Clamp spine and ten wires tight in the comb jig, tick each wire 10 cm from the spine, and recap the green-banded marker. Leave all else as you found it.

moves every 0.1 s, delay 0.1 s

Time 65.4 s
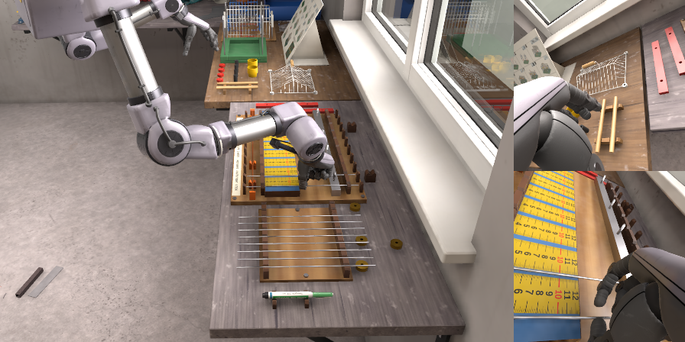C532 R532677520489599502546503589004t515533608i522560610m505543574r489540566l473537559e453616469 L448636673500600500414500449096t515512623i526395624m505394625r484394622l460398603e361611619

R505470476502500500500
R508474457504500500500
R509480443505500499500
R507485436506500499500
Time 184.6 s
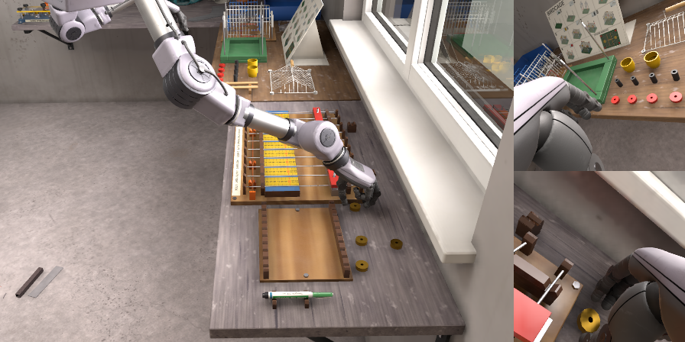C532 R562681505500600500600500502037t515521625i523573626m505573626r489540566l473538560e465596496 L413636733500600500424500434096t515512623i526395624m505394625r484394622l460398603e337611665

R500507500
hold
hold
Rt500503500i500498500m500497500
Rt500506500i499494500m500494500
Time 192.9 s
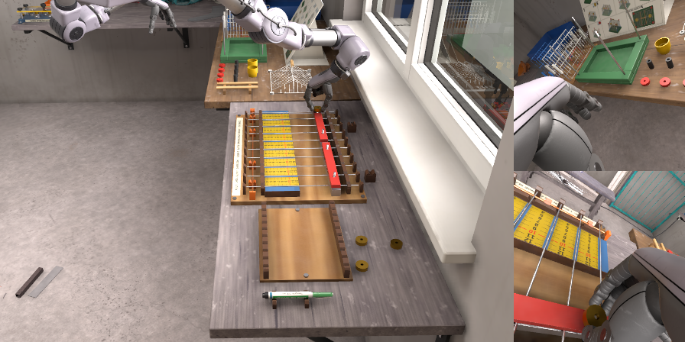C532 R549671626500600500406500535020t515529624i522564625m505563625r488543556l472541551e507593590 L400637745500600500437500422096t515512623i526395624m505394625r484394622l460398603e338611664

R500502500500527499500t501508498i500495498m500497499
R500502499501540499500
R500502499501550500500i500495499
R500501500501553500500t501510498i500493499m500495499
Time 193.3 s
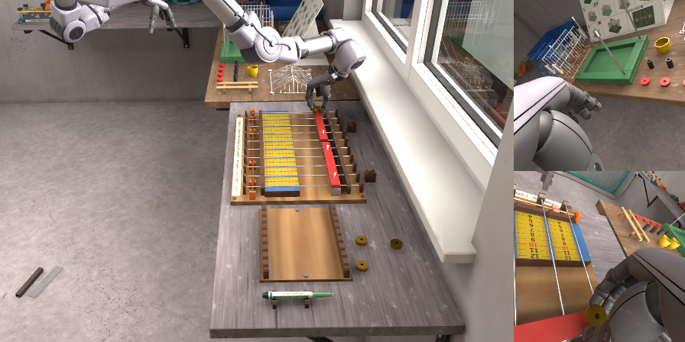C532 R549671626501600499432501573020t515529624i522565625m505564625r488543556l472541551e502602575 L400637745500600500437500422096t515512623i526395624m505394625r484394622l460398603e338611664

R500501500501554500500t501513497i499492498m500494498
R499502500501554500500
R500502500501554500500t501512497i500493498m500495498
R500502500501555499500t501510498i500494499m500496499
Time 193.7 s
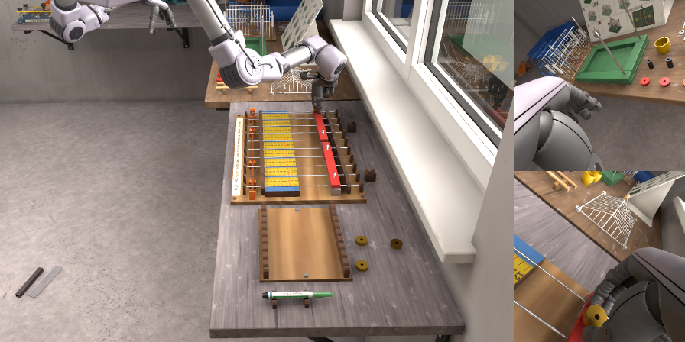C532 R549671626500600499504501600020t515529624i522564625m505563625r488543556l472541551e490611554 L400637745500600500437500422096t515512623i526395624m505394625r484394622l460398603e338611664

R500501499501555499500t501509498i500495499m500497499
R500501499500554499500
R500502500500553499500t501507498i500495499m500497499
R499502500500554499500t501506498i500496499m500498499
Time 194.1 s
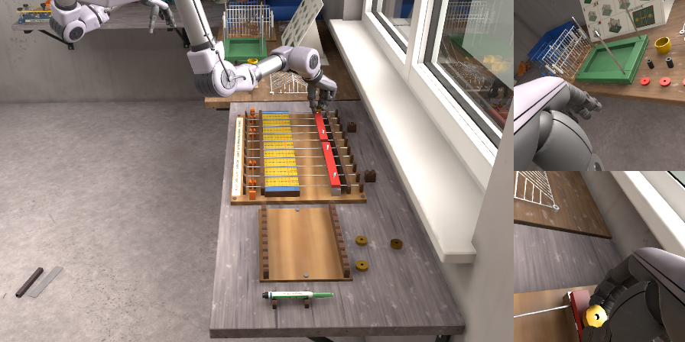C532 R549671626499600500574501567021t515529624i522564625m505564625r488543556l472541551e473618555 L400636745500600500437500422096t515512623i526395624m505394625r484394622l460398603e338611664

R499501499499555499500t501506499r500499501l500499501
R500501499499554499500
R500502500499554499500t501509498i500495498m500496499
R500502499499556500500
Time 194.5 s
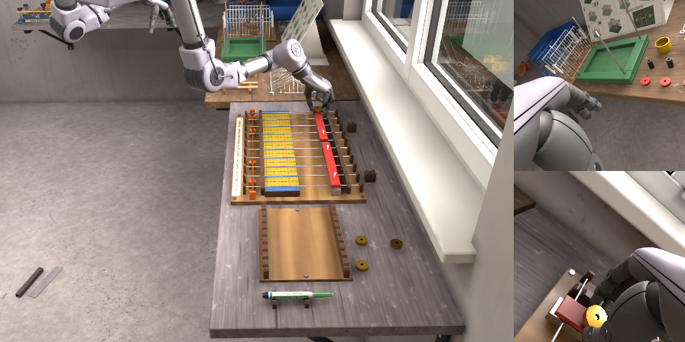C532 R549671626500600501600500494021t515528624i522564625m505564625r488542557l472540552e463620570 L400636745500600500437500422096t515512623i526395624m505394625r484394622l460398603e338611664

R499501499499555500500t502509498i500495499r500501499l500500499
R499501499499554500500t502510497
R499501500499555500500t502511497i500494499m500496499l500501499
R500501500499554500500
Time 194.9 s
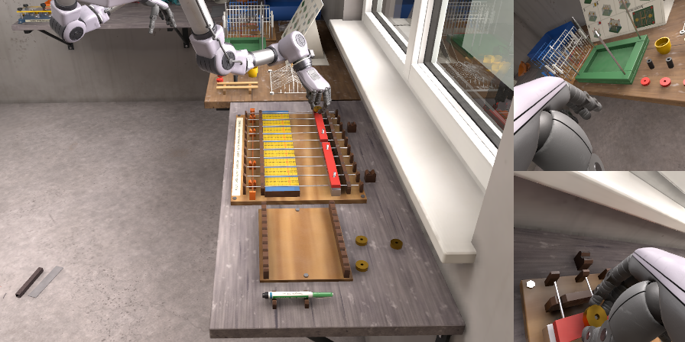C532 R549672626500600501564501423020t515529624i522564625m505564625r488543556l472540551e470614589 L400636745500600500437500422096t515512623i526395624m505394625r484394622l460398603e338611664

R500501500499553500500t502509498
R499501499500552501500i500495499
R500501499500550501500
R499500500500532501500
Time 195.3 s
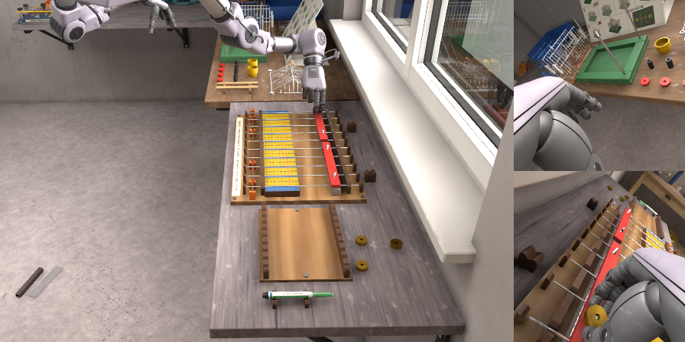C532 R549672626501600500491500400020t515529624i522564625m505564626r488543556l472540551e486600605 L400636745500600500437500422096t515512623i526395624m505394625r484394622l460398603e338611664

R499500500500513501500t502508498m500497499
hold
Rt501507499i500496499
Rt501506499i500497499m500498499
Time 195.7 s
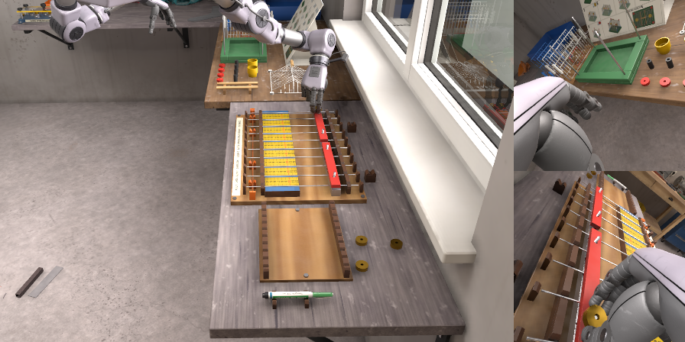C532 R549671626500600500471500404021t516528624i522564625m505564626r488543556l472540551e494591610 L400636745500600500437500422096t515512623i526395624m505394625r484394622l460398603e338611664

R500501500500497500500t500502500i500499500m500499500
R499501500500493500500t500500499i500501500m500501500
R499501500500484500500t500499500
R500501500500474500500i500501500m500501500
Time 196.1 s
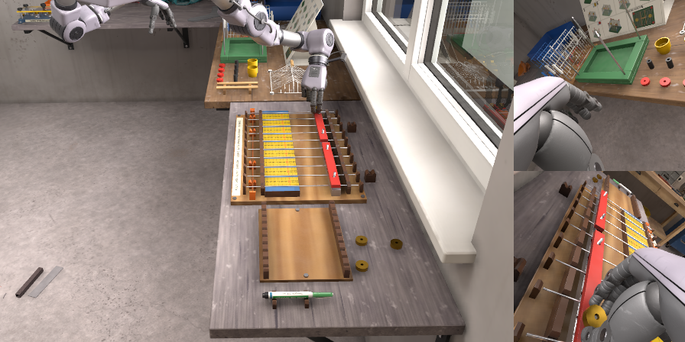C532 R549671626500600500479500402023t516527624i522566626m505565626r488543556l472540551e493593609 L400636745500600500437500422096t515512623i526395624m505394625r484394622l460398603e338611664

R500501500500462500500t500499500i500501500m500501500
R499501500500452500500t500498500i500502500m500503500
R499501499500448500500i500502500
R500500499500446499500t500499500
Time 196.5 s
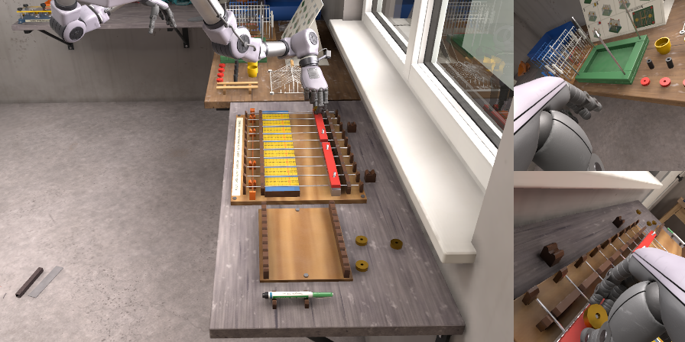C532 R549672626499600500538500408026t516526624i522567626m505567626r488543556l472540551e480606600 L400636745500600500437500422096t515512623i526395624m505394625r484394622l460398603e338611664

R500499500501447499500i500501500m500501500r500499501l500499501
R500500500501446500500r500499505l500499504
R500500499500446499500r500497507
R501500500500445499500t499500500r500498507l500499505
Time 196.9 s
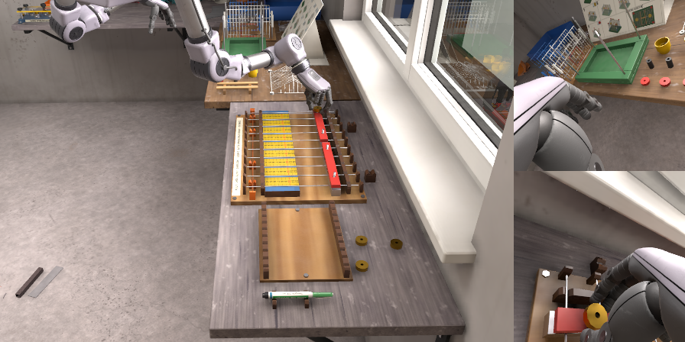C532 R548672626499600500592501462028t516525624i522568626m505568626r488542559l472539553e466617583 L400636745500600500437500422096t515512623i526395624m505394625r484394622l460398603e338611664

R501500500501445500500r500499505l500499504
R501499500501446500500r500500503l500499504
R501499500501446500500r500500502l500499503
R500499500501446500500
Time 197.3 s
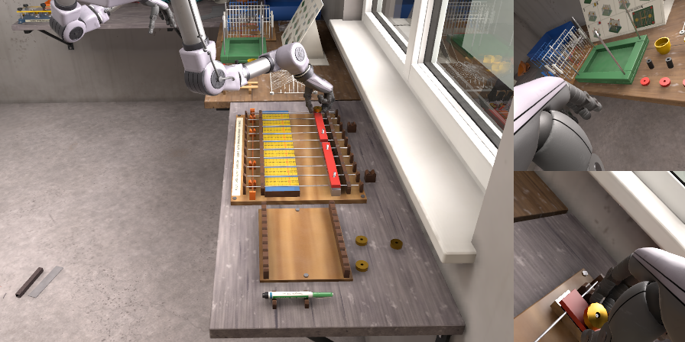C532 R548672626500600499591501541028t515525624i522568626m505568626r489540565l473538558e465620565 L400636745500600500437500422096t515512623i526395624m505394625r484394622l460398603e338611664

R501499501501447500500m500500499
R501499501501445501500
R501499500501445501500
R501499500501447501500
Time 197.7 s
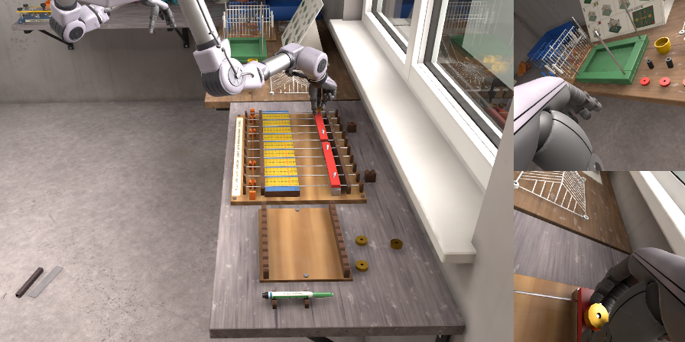C532 R549672626501600498534501594028t515525624i522569626m505568625r489540566l473538559e478616552 L400637745500600500437500422096t515512623i526395624m505394625r484394622l460398603e338611664

R500499501501447502500
R500499501501446502500
R501499500500446501500
R501499500500447501500
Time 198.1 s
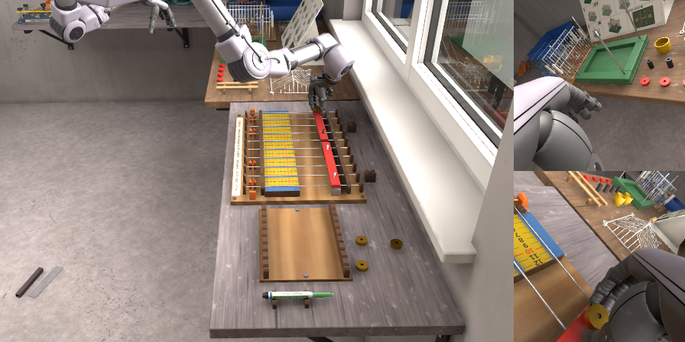C532 R549672626501600500457501590028t515525624i522569626m505568625r489540566l473538559e494608559 L400637745500600500437500422096t515512623i526395624m505394625r484394622l460398603e338611664

R500499501500449502500
R500498502499452501500
R499497502499465501500
R499498501499483501500
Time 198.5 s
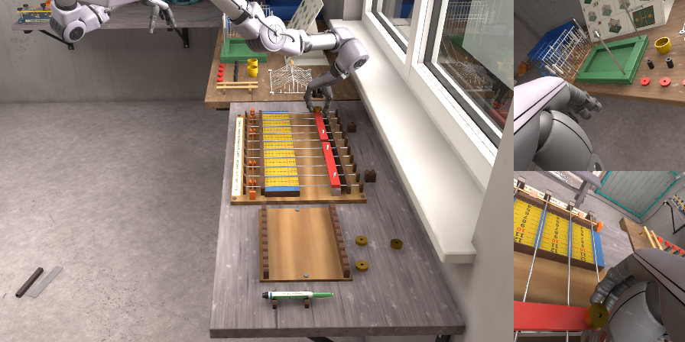C532 R549672626501600501408501539028t515525624i522569626m505568625r489540566l473538559e505597584 L400636745500600500437500422096t515512623i526395624m505394625r484394622l460398603e338611664

R499499499
hold
hold
hold
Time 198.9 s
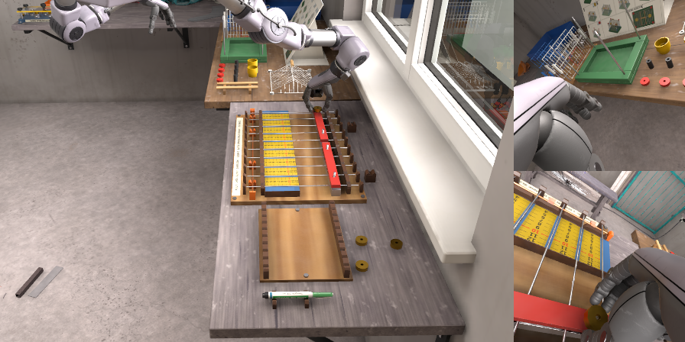C532 R548672626500600500405500532028t515525624i522569626m505568625r489540566l473538559e507593590 L400637745500600500437500422096t515512623i526395624m505394625r484394622l460398603e338611664

hold
R500500500500503500500t500502500i500497500m500499501
R500500500500507500500t500505500i500495500m500496501
R500500499500517500500
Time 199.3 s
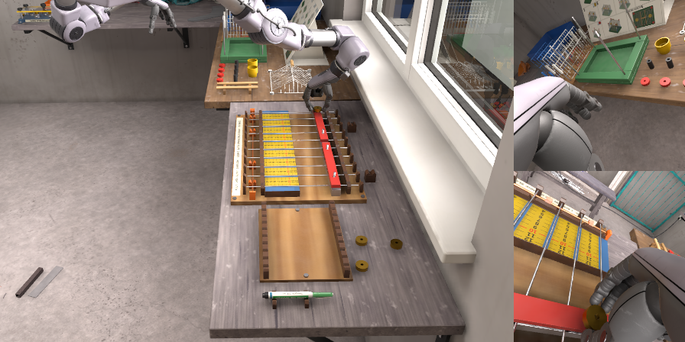C532 R549672626500600500406500535027t515526624i522567626m505568625r489540566l473538559e507593590 L400636745500600500437500422096t515512623i526395624m505394625r484394622l460398603e338611664

R501501499500527500500t501508499i500496499m500497499r500500499l500500499
R500501499500540500500t502514496i499492497m500495497r500500497l500500497
R500500500501548500500t502516495i499491497m500494497
R499500500501553500500t502512497i499492498m500496498r500500497
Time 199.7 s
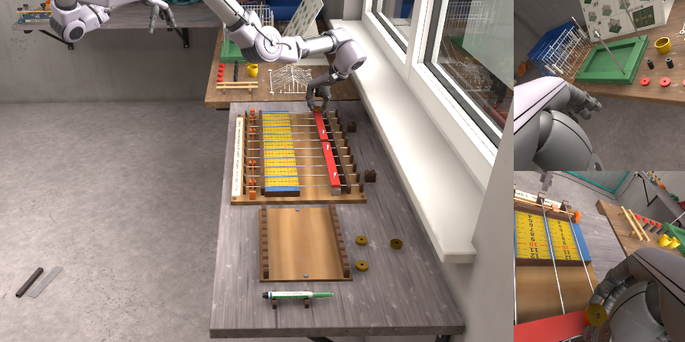C532 R549672626500600499432501573020t514530624i522565625m505564625r489540564l473538558e502602576 L400636745500600500437500422096t515512623i526395624m505394625r484394622l460398603e338611664

R499500500501554500500t503513496i499490497m500494498r500500497l500500498
R499500500501554499500i499490498l500500498
R499500500501554499500t503512497i499491498m500495499r500500497l500500498
R499500501501554499500t503511497m500496499r500501497l500500498
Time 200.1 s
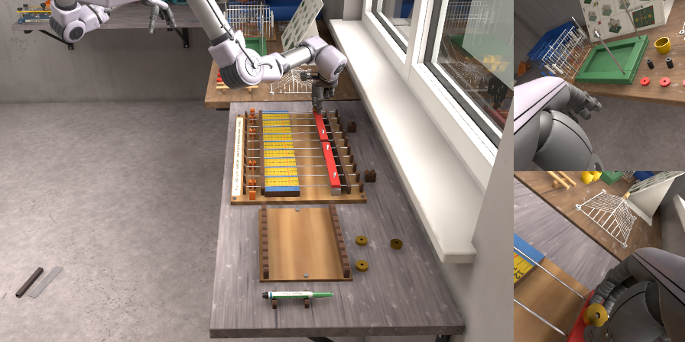C532 R549672626500600498504502600019t514530624i522565626m505564625r489540561l473538555e490611554 L400636745500600500437500422096t515512623i526395624m505394625r484394622l460398603e338611664

R499500501501555499500t503510498i499493498l500501498
R499500501501555499500t503509498m500497499r500501497l500501498
R500500500500554499500t502507498i500494498m500498499r500501498l500501498
R500500500499555499500t502506498m500499499
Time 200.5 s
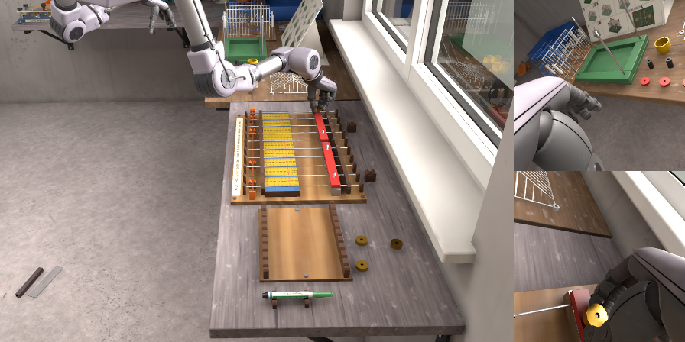C532 R549672626499600500575501566020t514530624i522565626m505563625r488541557l473539553e473617555 L400637745500600500437500422096t515512623i526395624m505394625r484394622l460398603e338611664

R500500501499554499500t502506499i500495499r500501500l500501499
R500500501499555498500t502507499i499494499l500501500
R500500500499554499500t502511497i499492498m500497499
R500500501499555499500
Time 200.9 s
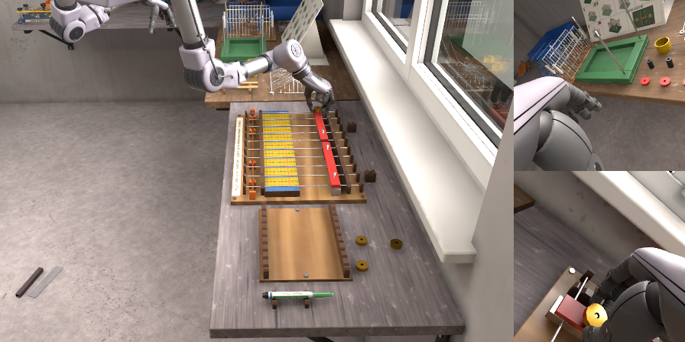C532 R548672626499600501600501492020t515529624i522565626m505564624r488542557l472540552e463619570 L400637745500600500437500422096t515512623i526395624m505394625r484394622l460398603e338611664

R501500500499554499500t502510498r500500499l500500499
R500499500499554500500t502509498i499493498m500498500
R500499500499554500500m500499500
R501500500499554500500i500494499
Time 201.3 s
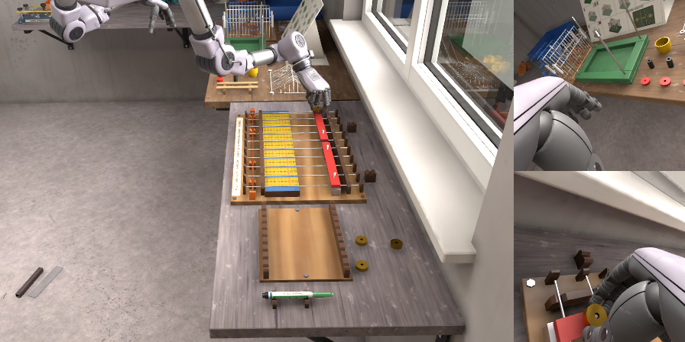C532 R548672626500600501564501424020t515529624i522565625m505563625r488543556l472540551e470614589 L400636745500600500437500422096t515512623i526395624m505394625r484394622l460398603e338611664

R501499500499554501500t502508498i500495499
R500499500499552501500m500499500
R501499500499550501500t502506498m500500501r500500501l500500501
R500499499499533501500t502506499i500496499
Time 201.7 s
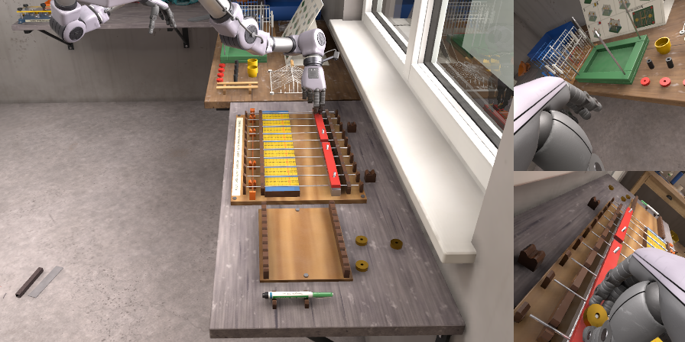C532 R549672626501600500491501400020t514529624i522565626m505563625r488542556l472540551e486601604 L400637745500600500437500422096t515512623i526395624m505394625r484394622l460398603e338611664

R500499499500513501500r500500502l500500502
Rt503505499m500499499r500499502
Rt503505499m500500499r500499502l500499502
Rt502504499i500497499
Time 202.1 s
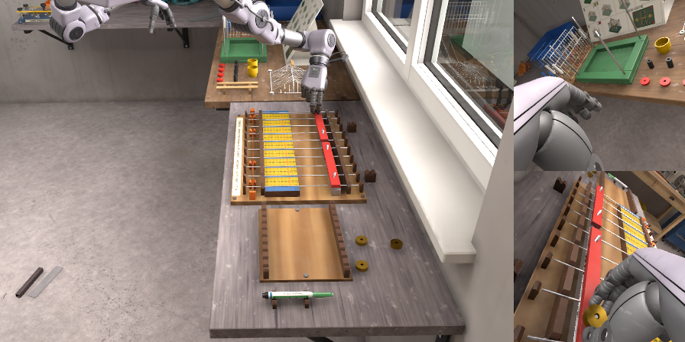C532 R549672626500600500471500404021t515528624i522565626m505564626r488542558l472540553e494591610 L400637745500600500437500422096t515512623i526395624m505394625r484394622l460398603e338611664

R500500499500497500500t500502500i500499500r500501500l500500499
R500499499499493500500t499500500i500501500m500500501r500501499l500501499
R500500500499484500500m500501501
R500500500500474500500t500500499i500501500
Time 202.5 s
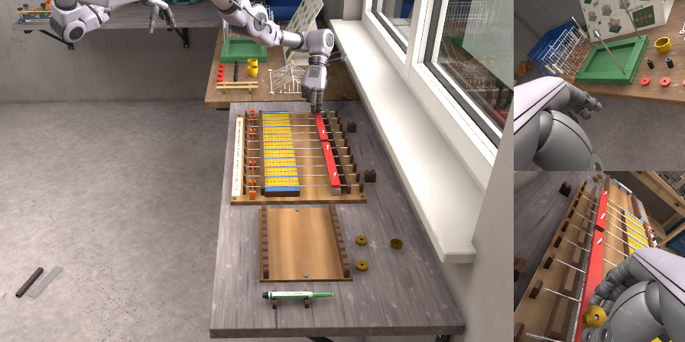C532 R549671626500600500479500402023t514527625i522565626m505564626r488542558l472540553e493593609 L400636745500600500437500422096t515512623i526395624m505394625r484394622l460398603e338611664

R499501500501462500500t500499500i500501500m500502500
R499501500500453500500t500497500i500503500m500503500
R499501500500448499500t500497500m500503500
R500501499500446499500
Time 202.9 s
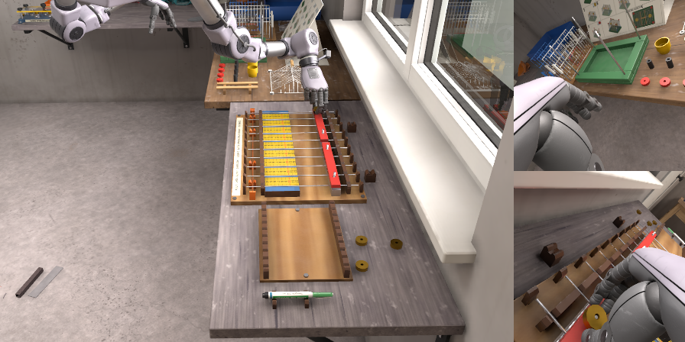C532 R549672626499600500538500407027t514525625i522568626m505567626r488542558l472540553e480606600 L400636745500600500437500422096t515512623i526395624m505394625r484394622l460398603e338611664

R500500499500446500500t501500500r500499503l500499502
R500500500500447500500m500500499r500499505l500499504
R500500501501446499500i500499499r500498506l500498505
R500500500501446499500t500501500r500499505l500499504
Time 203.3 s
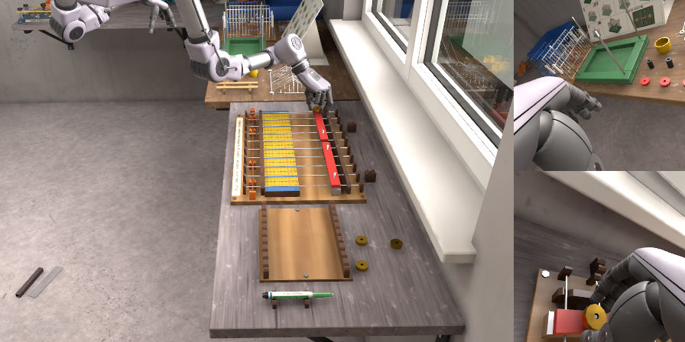C532 R549672626499600499593500463029t515524624i522569626m505568626r488541561l473539555e466617583 L400636745500600500437500422096t515512623i526395624m505394625r484394622l460398603e338611664

R501500500501447500500l500499503
R501499501501446500500
R501499501501446500500
R500500500501446500500r500499501
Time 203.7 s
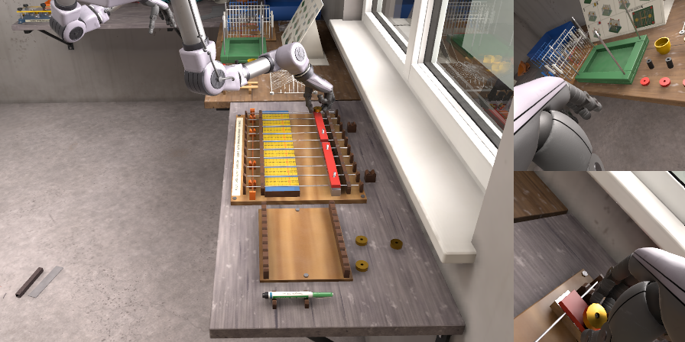C532 R548672626500600499592500540028t515525624i522568625m505568625r489541565l473538559e464620565 L400637745500600500437500422096t515512623i526395624m505394625r484394622l460398603e338611664

R501500500501445501500
R501499501501447501500
R501499501501447501500
R501499501501446501500
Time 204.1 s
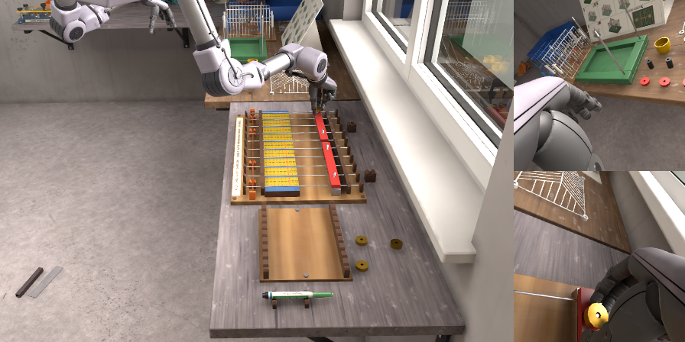C532 R548672626501600498535501593028t515525624i522568625m505568625r489540566l473538559e478616552 L400637745500600500437500422096t515512623i526395624m505394625r484394622l460398603e338611664

R501499501501445502500
R501498501501447502500
R501498501501447502500
R501499501500447501500
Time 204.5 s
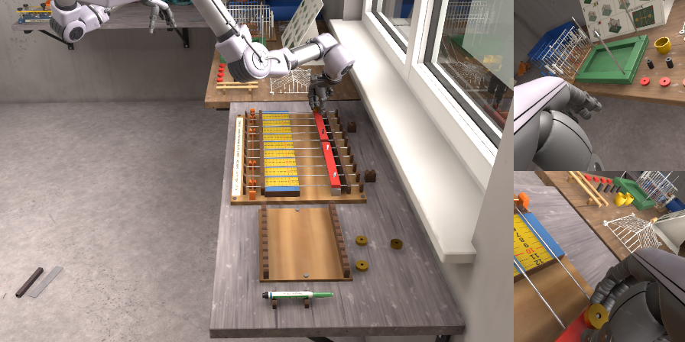C532 R549672626501600500457501590028t515525624i522568625m505568625r489540566l473538559e495608560 L400637745500600500437500422096t515512623i526395624m505394625r484394622l460398603e338611664

R500499501500448501500
R500499501499453501500
R499498501499466501500
R498497502499484501500
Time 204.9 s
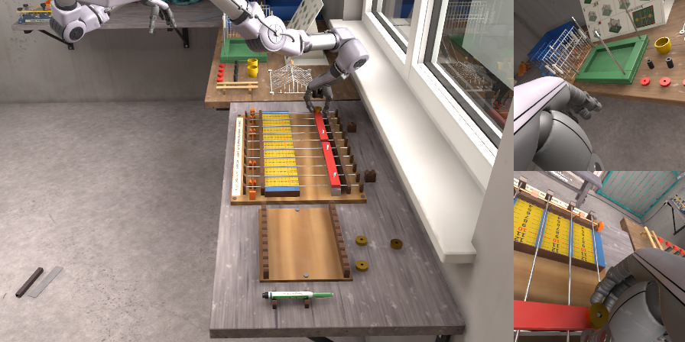C532 R549672626501600501408501539028t515525624i522568625m505568625r489540566l473538559e505597584 L400636745500600500437500422096t515512623i526395624m505394625r484394622l460398603e338611664

hold
hold
hold
hold
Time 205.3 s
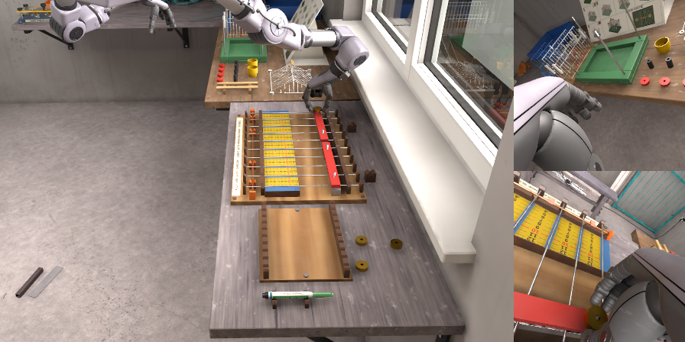C532 R549672626501600500405501532028t515525624i522568625m505568625r489540566l473538559e507593590 L400637745500600500437500422096t515512623i526395624m505394625r484394622l460398603e338611664

R500500500500503501500t500502500m500498500
R500500500500507501500t500505500i500497500m500496500
R500500499500516500500m500496500
R500501499500527499500t500500499i500497500
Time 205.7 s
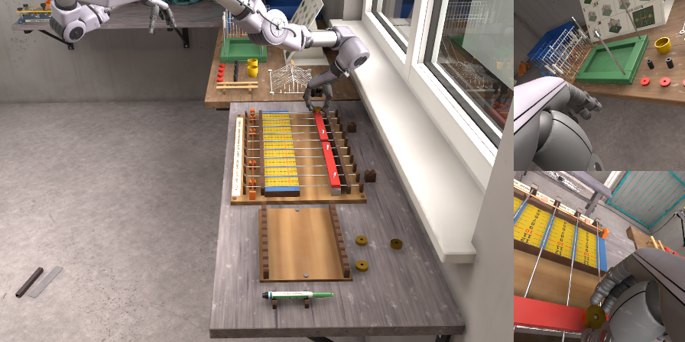C532 R549671627500600500408500539024t515527625i522567625m505566625r489540566l473538559e507594589 L400636745500600500437500422096t515512623i526395624m505394625r484394622l460398603e338611664

R499501499500539500500t501505499i500499500
R500501499501549500500t502514496i500496499m500495498r500501498l500500498
R500500499501553500500t502522494i499492498m500491496r500500497
R499500500501554500500t502522493i499489497m500489496r500500497l500500497
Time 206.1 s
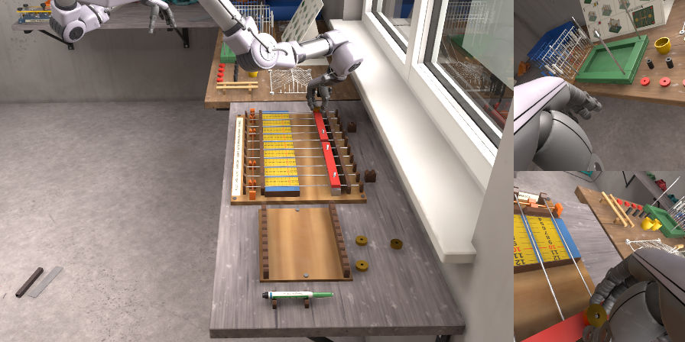C532 R549672626500600499447501585020t514530624i522566625m505565625r489540565l473538558e500605569 L400637745500600500437500422096t515512623i526395624m505394625r484394622l460398603e338611664

R499500501501555500500i499488497m500489496r500500497
R499500501501554499500t503518494i499489497m500490496r500500497l500500498
R500500501501555499500t504516495i499491497m500491496r500500497l500500498
R500500501501555499500t504514496i499493498m500493497r500500497l500500498
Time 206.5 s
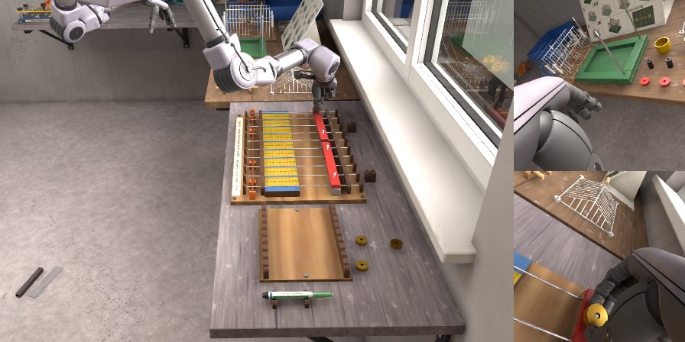C532 R549672626499600499525501597019t513531624i522566625m505564625r489540561l473538555e486612552 L400637745500600500437500422096t515512623i526395624m505394625r484394622l460398603e338611664

R500500501500553499500t503513497i500494499m500494498r500501497l500501498
R500500501500554498500t502512497i499493498r500501497l500501498
R500500501500554498500l500501498
R500500500500554499500t502511497i499494498m500495498r500501498l500501498
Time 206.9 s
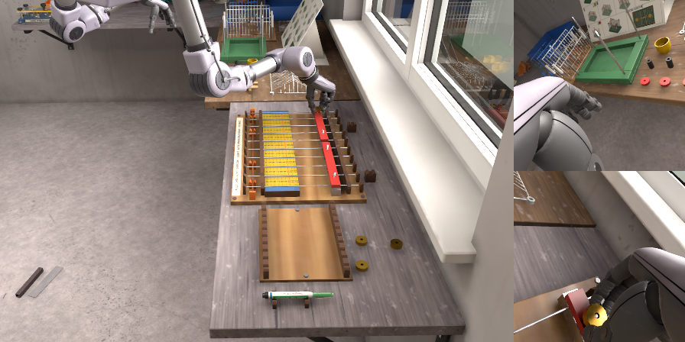C532 R548672626499600500587501550020t514530624i522566625m505564625r488541557l473539553e469619558 L400637745500600500437500422096t515512623i526395624m505394625r484394622l460398603e338611664

R500500500499553499500t502510497m500496498
R500500500499553499500r500501499l500501499
R501500501499554499500r500501499l500501499
R501500501499554500500t502511497m500496499
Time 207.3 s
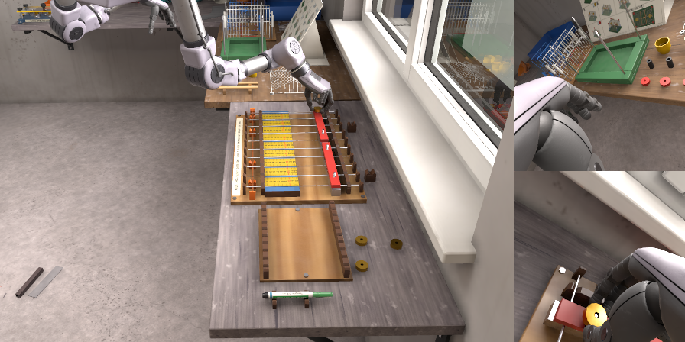C532 R548672626500600501596501472020t514530624i522566625m505563624r488542556l472540551e464619575 L400637745500600500437500422096t515512623i526395624m505394625r484394622l460398603e338611664

R501499500499554500500t502514496i499493498r500501500
R501499500499554500500t503515496m500495498
R501499500499554500500m500495498
R501499500499553500500t503514496
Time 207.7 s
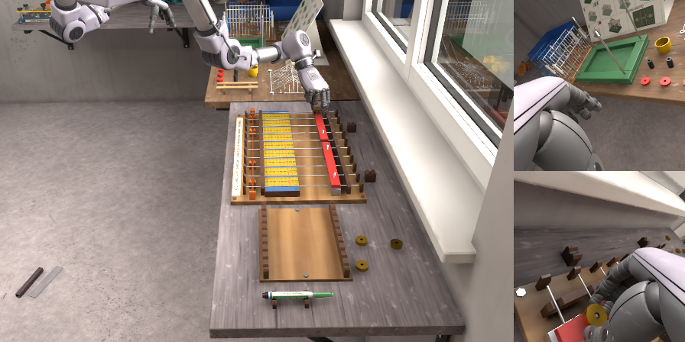C532 R548672626500600501547501412019t514530624i522565625m505563625r488543556l472540551e473612593 L400636745500600500437500422096t515512623i526395624m505394625r484394622l460398603e338611664

R501499499499552501500
R501499499499549501500
R500499499499533501500
hold
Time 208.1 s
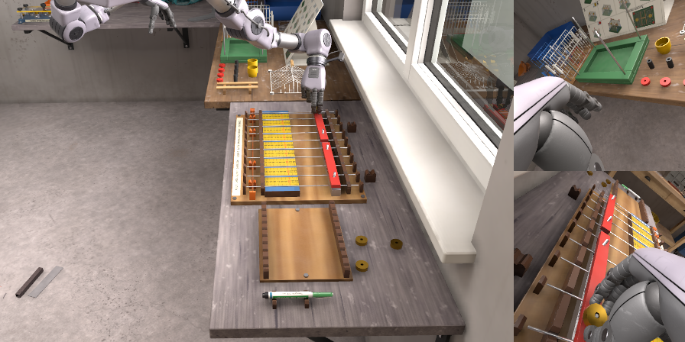C532 R549672627501600500476500403019t514530624i522566625m505563625r488543556l472540551e491596608 L400636745500600500437500422096t515512623i526395624m505394625r484394622l460398603e338611664

hold
R500499498500501500500
Rt503513497m500496499
hold
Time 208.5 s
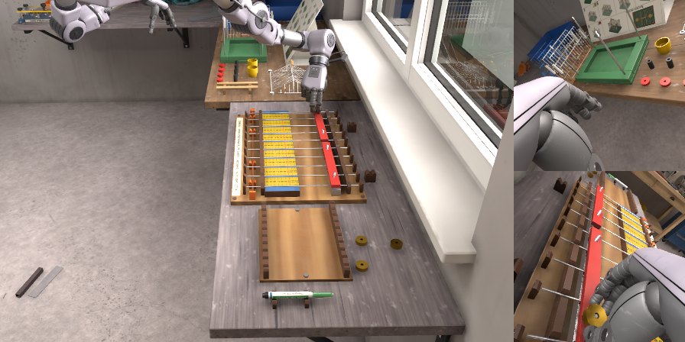C532 R549672627501600500471500404019t514530624i522565625m505563625r488543556l472540551e494592610 L400636745500600500437500422096t515512623i526395624m505394625r484394622l460398603e338611664

Rt503511497i500495499m500497499
R500500499500497501500t501504499i500498500m500499500
R500500499500493501500t500500499i500501500m500501500
R500500499500484500500
R500500499500474500500t500500499i500501500m500501500
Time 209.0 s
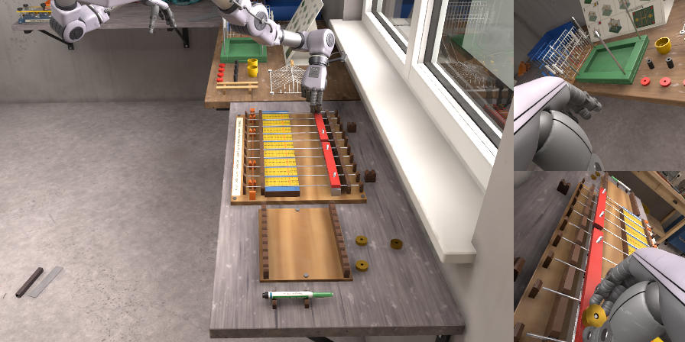C532 R548672626500600500476500403021t514528624i522566625m505563625r488543556l472540551e493593609 L400636745500600500437500422096t515512623i526395624m505394625r484394622l460398603e338611664

R500500500500462500500i500501500m500501500
R500500500500453499500t499500500i500502500m500502499
R499501500500447499500i500501500m500502499
R499501499499446500500i500499500
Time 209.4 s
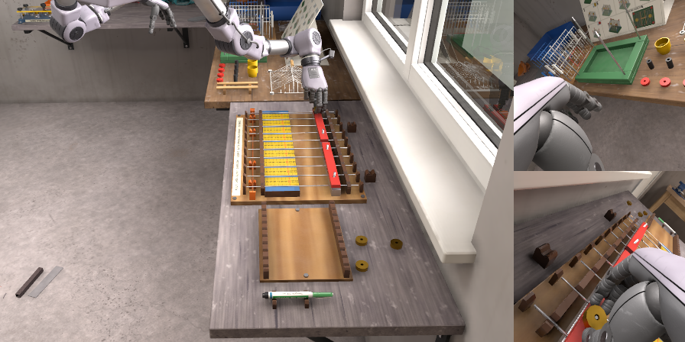C532 R549671627500600501528501404025t514527624i522567625m505565625r488543556l472540551e480606600 L400636745500600500437500422096t515512623i526395624m505394625r484394622l460398603e338611664

R500501500500446500500
R500500500501446500500
R500500500501447499500m500499500
R500500500501446499500t501500500
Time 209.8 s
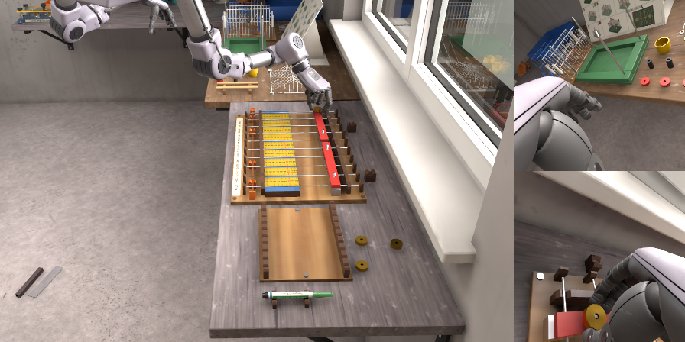C532 R549672626499600500588501453025t513526624i522566625m505567624r488543556l472540551e466617583 L400636745500600500437500422096t515512623i526395624m505394625r484394622l460398603e338611664

R500500500501446500500
R500500501501447500500
R500500501501446500500i500498499
R501500501501445500500
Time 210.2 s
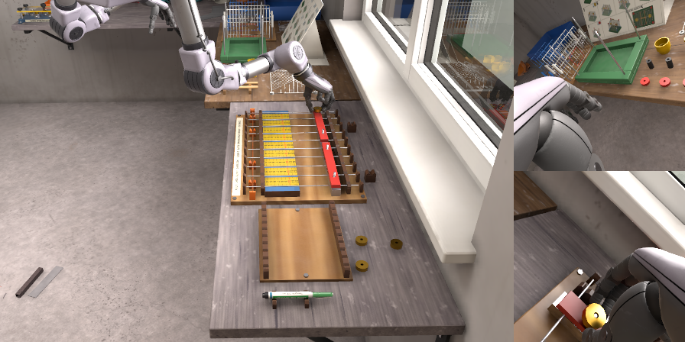C532 R548672626500600499595501531025t514527624i522567625m505566624r488543556l472540551e464620565 L400637745500600500437500422096t515512623i526395624m505394625r484394622l460398603e338611664

R501500500501447501500
R500500500501446501500
R500500501501445501500
R500499501501446501500
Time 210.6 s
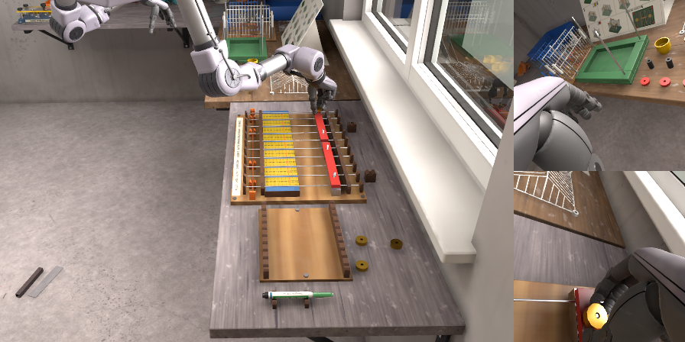C532 R549672626501600498544501590025t514526624i522567624m505566624r488543556l472540551e478616552 L400637745500600500437500422096t515512623i526395624m505394625r484394622l460398603e338611664

R500499500501447502500i500498500
R501499500501446502500
R501499501500446502500i500499500
R501499501500446501500i500499500
